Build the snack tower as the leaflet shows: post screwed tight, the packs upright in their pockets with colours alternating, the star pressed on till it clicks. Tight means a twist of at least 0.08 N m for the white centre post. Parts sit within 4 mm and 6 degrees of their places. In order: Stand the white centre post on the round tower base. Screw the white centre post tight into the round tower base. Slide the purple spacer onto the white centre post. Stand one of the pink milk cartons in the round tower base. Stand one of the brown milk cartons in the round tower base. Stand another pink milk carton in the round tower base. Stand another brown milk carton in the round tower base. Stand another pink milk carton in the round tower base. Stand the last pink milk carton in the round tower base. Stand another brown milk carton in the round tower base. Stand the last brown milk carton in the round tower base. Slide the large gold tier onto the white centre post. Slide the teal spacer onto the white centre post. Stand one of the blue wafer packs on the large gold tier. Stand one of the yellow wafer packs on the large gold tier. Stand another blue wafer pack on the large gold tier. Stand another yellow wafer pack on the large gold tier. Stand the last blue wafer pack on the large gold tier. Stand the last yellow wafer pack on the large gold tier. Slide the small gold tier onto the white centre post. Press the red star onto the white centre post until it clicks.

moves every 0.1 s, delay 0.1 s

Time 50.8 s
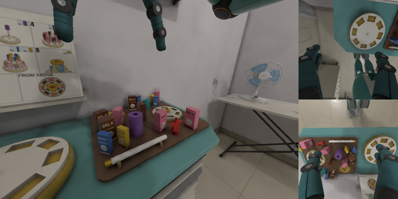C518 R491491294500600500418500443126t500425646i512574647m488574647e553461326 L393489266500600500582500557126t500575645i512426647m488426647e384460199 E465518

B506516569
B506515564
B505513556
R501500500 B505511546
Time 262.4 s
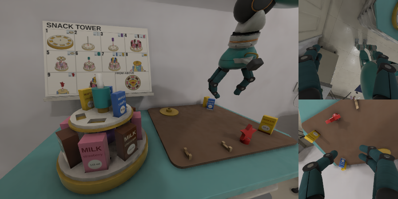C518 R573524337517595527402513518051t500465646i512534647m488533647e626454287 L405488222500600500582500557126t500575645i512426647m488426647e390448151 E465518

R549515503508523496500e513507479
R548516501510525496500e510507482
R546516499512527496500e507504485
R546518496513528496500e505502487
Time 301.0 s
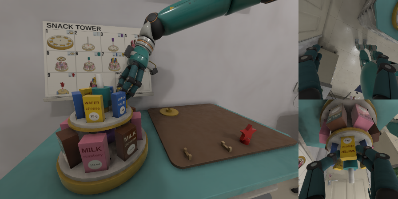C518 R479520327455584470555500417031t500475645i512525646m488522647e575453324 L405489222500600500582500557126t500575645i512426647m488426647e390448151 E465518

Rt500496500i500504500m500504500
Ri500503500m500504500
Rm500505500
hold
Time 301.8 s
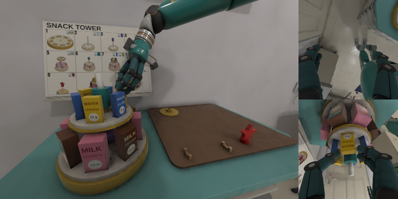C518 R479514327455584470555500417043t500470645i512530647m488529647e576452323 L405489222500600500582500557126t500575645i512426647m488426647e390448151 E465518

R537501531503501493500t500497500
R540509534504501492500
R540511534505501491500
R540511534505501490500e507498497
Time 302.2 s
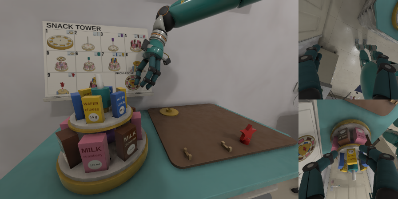C518 R496516341464590476554499416050t500466645i512533646m488533647e582451321 L405489222500600500582500557126t500575645i512426647m488426647e390448151 E465518

R540511534506501490500e506498497
R539512534506502491500e505499498
R536518535505502491500e500504501
R529525536505501491500
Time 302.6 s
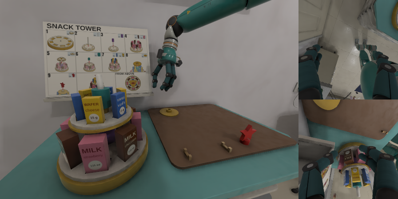C518 R513521357476596484551499414051t500466645i512533646m488533647e585451320 L405489222500600500582500557126t500575645i512426647m488426647e390448151 E465518

R522530536506501491500
R518535536506502490500
R516536536506502491500
R515537536506501491500
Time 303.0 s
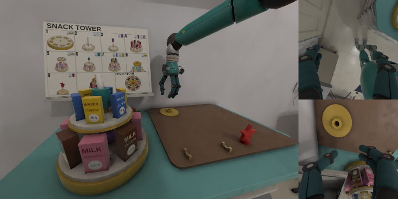C518 R523535373489599492549498413051t500466645i512533646m488533647e579457323 L405489222500600500582500557126t500575645i512426647m488426647e390448151 E465518

R513532531506501492500
R509525524505501494500
R506514515503501496500
R502506506
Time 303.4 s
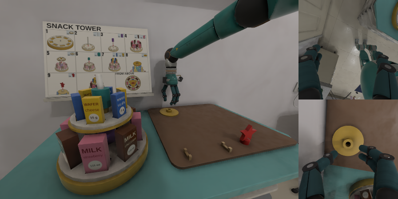C518 R529548385500600499548499412051t500466645i512533646m488533647e569466326 L405489222500600500582500557126t500575645i512426647m488426647e390448151 E465518

R500501501501500500500
hold
hold
R500507499
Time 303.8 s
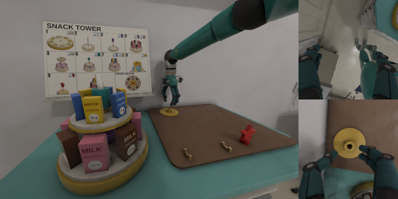C518 R529549386500600500548500412051t500466645i512533646m488533647e568467327 L405489222500600500582500557126t500575645i512426647m488426647e390448151 E465518

R501516497t500501500i500498500m500498500
R501521496t500502500
R501520498t500501500i500499500m500499500
R501518499t500502500i500499500m500498500
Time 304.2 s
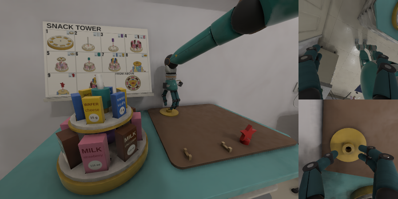C518 R529555385500600500547499412048t500467645i512532647m488532647e568470327 L405489222500600500582500557126t500575645i512426647m488426647e390448151 E465518

R500515499t500506499i500495499m500495499
R500509500t500500501i500499500m500499500
R500503501t500504500i500497500m500497500
Rt500499500i500500501m500500501
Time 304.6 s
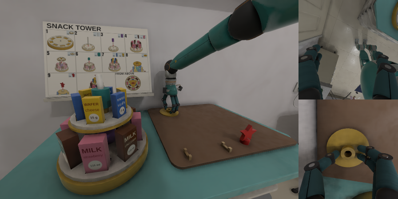C518 R529561385500600500547500412043t500470645i512530646m488529646e567473327 L405489222500600500582500557126t500575645i512426647m488426647e390448151 E465518

Rt500501500i500499500m500499500
Rt500509500i500491500m500491500
Rt500501500i500499500m500499500
Rt500506499i500495499m500495499
Rt500510497i500492498m500492498
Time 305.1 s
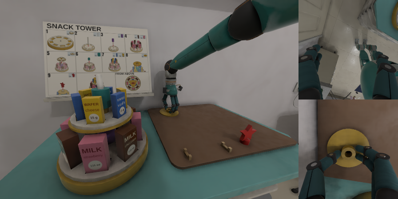C518 R529561385500600500547500412034t500474645i512525647m488525647e567473327 L405489222500600500582500557126t500575645i512426647m488426647e390448151 E465518

Rt500512497i500491498m500491498
Rt500508498
Rt500505499i500496499m500496499
hold
R500492498
R501480494
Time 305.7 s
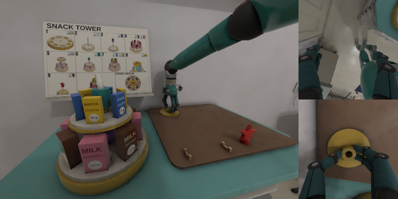C518 R530561385500600500548500412026t500478644i512521646m488521646e567473327 L405489222500600500582500557126t500575645i512426647m488426647e390448151 E465518

R503468485e519470496
R505463473
R505462467
R503462466t500507498i500494499m500495499
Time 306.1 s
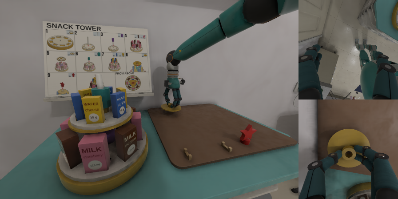C518 R531548378500600500548500412026t500478645i512521646m488521646e575462325 L405489222500600500582500557126t500575645i512426647m488426647e390448151 E465518

R498463465t500508498m500494499
R491463466t500509497i500493498
R482465468i500493498m500493498
R475467470t500509497i500492498m500492498
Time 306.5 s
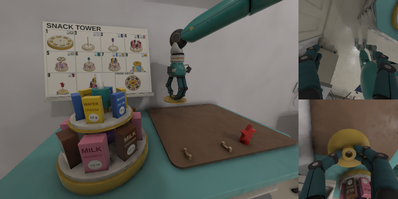C518 R530532363500600501548500412025t500479645i512521646m488521646e587451319 L405489222500600500582500557126t500575645i512426647m488426647e390448151 E465518

R468470473
R464473475e482485501
R463474476
R463474476
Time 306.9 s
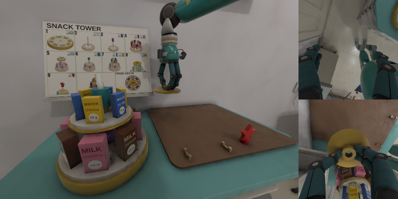C518 R517519350500600500548500412025t500479645i512521646m488520646e583445319 L405489222500600500582500557126t500575645i512426647m488426647e390448151 E465518

R462473476
R462475476
R461477475
R460479474e467485497
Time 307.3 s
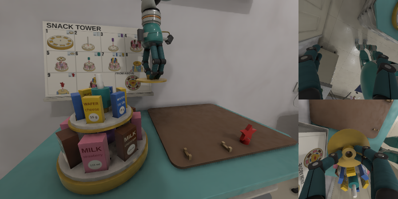C518 R500507340501600500548500412025t500479645i512521646m488520646e572439319 L405489222500600500582500557126t500575645i512426647m488426647e390448151 E465518

R459482474
R459486474
R458489473
R458491473
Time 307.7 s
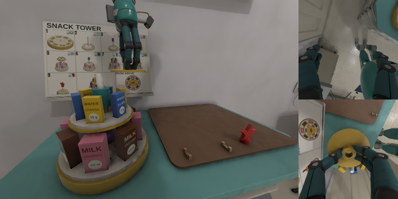C518 R483499328501600500548499412025t500479645i512521646m488520646e556434318 L405489222500600500582500557126t500575645i512426647m488426647e390448151 E465518

R465496477
R475501483
R486503491500500501500
hold
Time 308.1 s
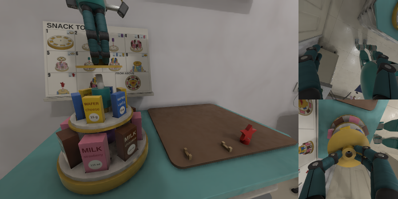C518 R468497318501600500548499412025t500479645i512521646m488520646e542433316 L405489222500600500582500557126t500575645i512426647m488426647e390448151 E465518

hold
R501501501
hold
hold
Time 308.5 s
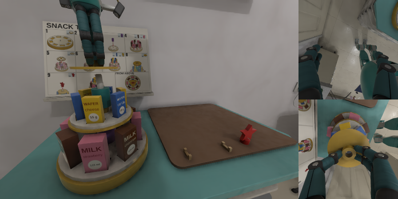C518 R466498317500600500548499412025t500479645i512521646m488520646e541433315 L405489222500600500582500557126t500575645i512426647m488426647e390448151 E465518

hold
hold
R501502500
R502505500
R502506501
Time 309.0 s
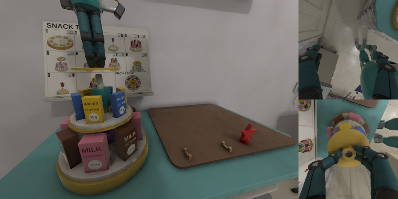C518 R467499318500600500548499412025t500479645i512521646m488520646e541433316 L405489222500600500582500557126t500575645i512426647m488426647e390448151 E465518

R501505501
R500505500
R500505500
R500505500
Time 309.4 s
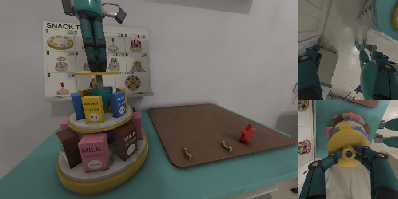C518 R467501318500600499548499412025t500479645i512521646m488520646e541434316 L405489222500600500582500557126t500575645i512426647m488426647e390448151 E465518

R500504500
R500503500
R500503500
R500503500
